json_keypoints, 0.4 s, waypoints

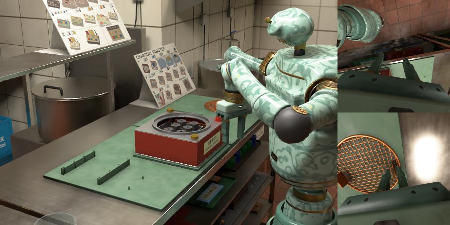R 123 -703 904, 0 0 -100, -60 -80 0, 19. L 377 192 1040, 1 1 -100, 89 46 1, 52. Base. Camera 760 1456 1567, -13 -94 -32, -99 14 -1
{"right": {"points": [122.8, -703.0, 1024.4, 134.7, -687.0, 904.4, 111.0, -718.3, 904.3]}, "left": {"points": [376.2, 191.4, 1159.6, 408.9, 209.0, 1039.9, 344.7, 175.6, 1039.3]}, "base": [0.0, 0.0, 0.000]}

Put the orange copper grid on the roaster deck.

{"right": {"points": [123.5, -702.3, 1005.3, 135.4, -686.4, 885.3, 111.5, -717.6, 885.3]}, "left": {"points": [375.9, 191.6, 1159.6, 408.6, 209.3, 1039.9, 344.4, 175.9, 1039.3]}, "base": [0.0, 0.1, 0.000]}
